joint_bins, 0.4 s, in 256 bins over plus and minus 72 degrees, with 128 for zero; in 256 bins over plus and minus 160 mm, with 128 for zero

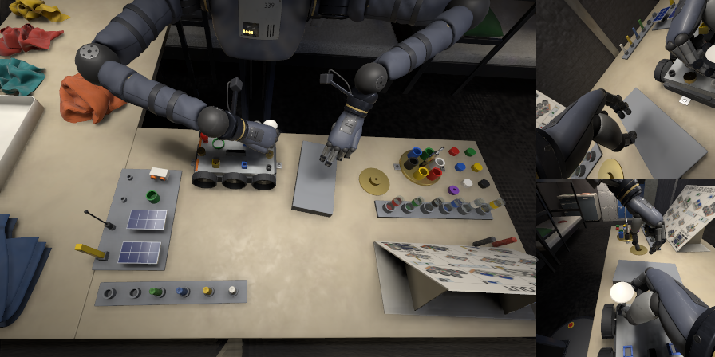R joints 82 32 -93 100 123 -49 -6, 403 38 119, -57 21 -80, 35 94 0, 3, tips 15 34 124, 16 58 125, 7 45 63, -11 43 56, -22 42 51. L joints 117 64 -124 127 67 -47 47, 479 210 134, 0 -1 -100, -91 42 0, 32, tips 15 -23 124, 24 -70 125, 6 -70 125, -10 -40 66, -21 -39 60. Torso joints 701. Base. Camera 883 -7 744, -46 6 -89, 1 100 6

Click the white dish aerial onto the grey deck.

127 127 128 128 127 129 128 1 128 128 128 128 128 128 128 128 128 128 128 128 128 128 128 128 128 128 128 128 128 128 85 128 128 128 128 128 128 128 128 128 128 128 128 128 128 128 128 128 128 128
